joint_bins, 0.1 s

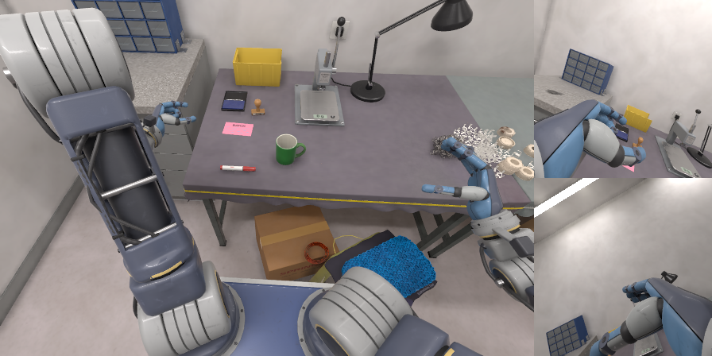R joints -44 -59 -102 143 71 54 -82, 450 -298 398, 50 87 4, 78 -46 42, 81, tips 13 -10 103, 18 89 104, 3 90 105, -11 90 102. L joints 25 29 -13 129 -58 -74 98, 686 258 308, 56 -78 -27, -83 -55 -12, 29, tips 13 -11 105, 13 -68 106, 5 -37 63, -8 -34 56. Torso joints 514. Camera 135 4 756, 60 4 -80, 6 -100 0

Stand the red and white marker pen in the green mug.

128 128 128 128 128 128 128 255 128 128 128 128 128 128 128 128 128 128 128 128 130 141 127 115 115 128 127 95 128 128 128 128 128 128 128 128 128 128 128 128 128
